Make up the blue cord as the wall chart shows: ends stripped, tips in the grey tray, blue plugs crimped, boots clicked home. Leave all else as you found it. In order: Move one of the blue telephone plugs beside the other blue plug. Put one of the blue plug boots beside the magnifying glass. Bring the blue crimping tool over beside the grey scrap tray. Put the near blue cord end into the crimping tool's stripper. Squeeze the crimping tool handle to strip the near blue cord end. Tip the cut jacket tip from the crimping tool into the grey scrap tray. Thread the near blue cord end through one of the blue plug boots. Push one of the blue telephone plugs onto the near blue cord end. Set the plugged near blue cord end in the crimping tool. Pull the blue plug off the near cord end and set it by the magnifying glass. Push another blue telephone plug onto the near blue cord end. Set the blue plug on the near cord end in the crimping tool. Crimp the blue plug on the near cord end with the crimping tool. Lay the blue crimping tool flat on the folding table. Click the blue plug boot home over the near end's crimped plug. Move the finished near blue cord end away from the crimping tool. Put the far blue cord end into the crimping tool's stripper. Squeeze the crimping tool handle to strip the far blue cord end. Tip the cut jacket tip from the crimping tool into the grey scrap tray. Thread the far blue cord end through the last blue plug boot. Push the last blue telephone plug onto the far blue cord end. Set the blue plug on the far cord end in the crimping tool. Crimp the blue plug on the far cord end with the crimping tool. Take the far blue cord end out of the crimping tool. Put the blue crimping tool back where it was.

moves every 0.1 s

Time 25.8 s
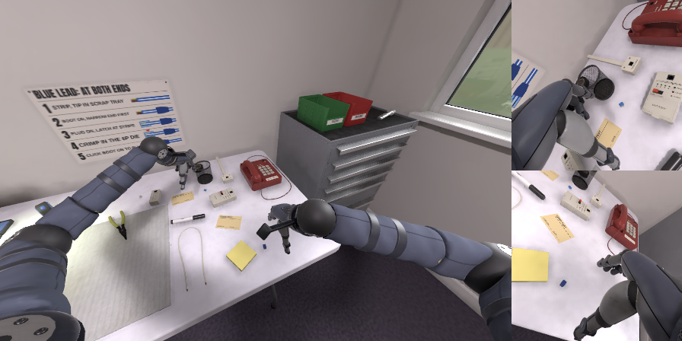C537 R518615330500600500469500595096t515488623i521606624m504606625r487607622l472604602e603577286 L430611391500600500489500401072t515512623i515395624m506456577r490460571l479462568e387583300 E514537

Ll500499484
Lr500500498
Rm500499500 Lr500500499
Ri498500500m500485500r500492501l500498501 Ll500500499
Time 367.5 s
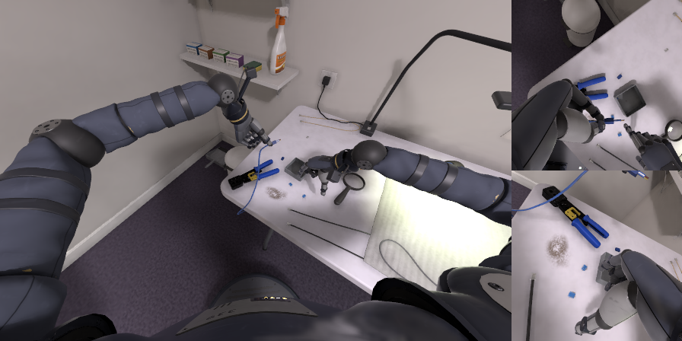C552 R549622341499599488440509579058t515497625i515596625m506544574r490540566l479539560e629567278 L510594359577559476537427442000t514459624i517447626m507455562r490457556l478458551e414553312 E494552

R505462520484512501500t500512500i500487500
R501463524485511501500t500511500i500487500e486496528
R497464526485511501500t500513500i500487500e482494533
R493466527485512501500t500513500i500487500e478496535
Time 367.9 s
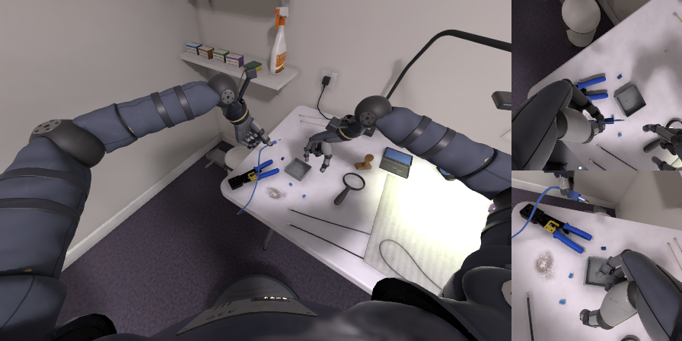C552 R549606350493594466454527585033t515513625i515580625m506544574r490540566l479539560e623565290 L510594359577559476537427442000t514459624i517447626m507455562r490457556l478458551e414553312 E494552

R490468528485512501500t500510500i500488500
R487471529486511501500t500509500i500488500
R483473529486511501500t500509500i500488500
R479475528485512501500t500510500i500495500
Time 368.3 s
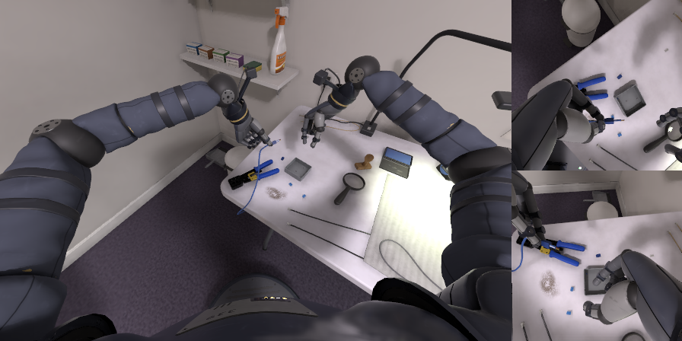C552 R542593362483584448468545583014t515525625i515565626m506544574r490540566l479539560e611563305 L510594359577559476537427442000t514459624i517447626m507455562r490457556l478458551e414553312 E494552

R476478526485512501500t500506500i500495500
R471483522486511501500t500503499i500495499m500500499
R467490517486511501500t500502500i500497500m500500501
R465501504486512501500t500503499i500498499m500500501
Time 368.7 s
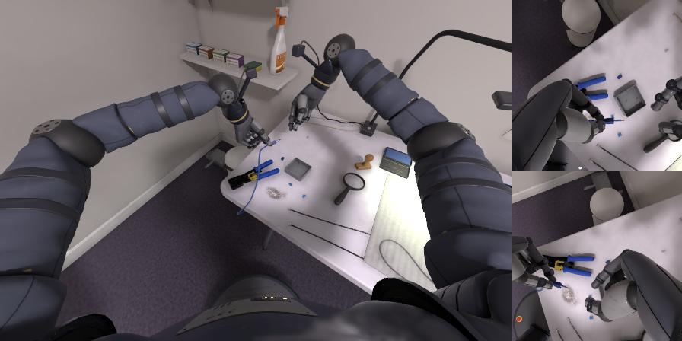C552 R529586370471570434481563575007t515530624i516561625m506544574r490540566l479539560e593559318 L510594359577559476537427442000t514459624i517447626m507455562r490457556l478458551e414553312 E494552

R468511492487511501500t500507498i501495498m500500498r500500498l500500498
R481509491492507501500t500501500i500499500m500500499r500500501l500499500
Rt500503500i500497500m500500499r500500499l500500499
R500500500t500503499i500497499m500500497r500500497l500500498
